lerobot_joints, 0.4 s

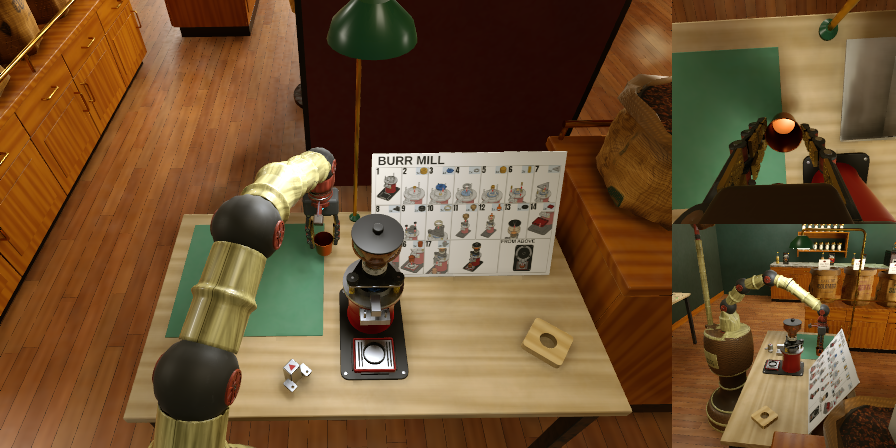R joints 72 41 19 61 -1 58 -14, 255 -710 99, -1 -1 -100, -85 -53 1, 53. Torso joints 144. Base. Camera -226 -37 1084, 36 -56 -75, -85 -53 -1
{"j1.pos": 72.2, "j2.pos": 41.1, "j3.pos": 19.2, "j4.pos": 60.7, "j5.pos": -0.9, "j6.pos": 58.4, "j7.pos": -13.7, "grip.pos": 40, "t1.pos": 144.2, "forward.pos": 0.0, "left.pos": 0.0, "turn_left.pos": 0.0}

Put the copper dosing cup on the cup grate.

{"j1.pos": 70.5, "j2.pos": 25.2, "j3.pos": 24.9, "j4.pos": 76.8, "j5.pos": -0.6, "j6.pos": 53.1, "j7.pos": -12.6, "grip.pos": 33, "t1.pos": 144.1, "forward.pos": 0.1, "left.pos": 0.0, "turn_left.pos": 0.0}
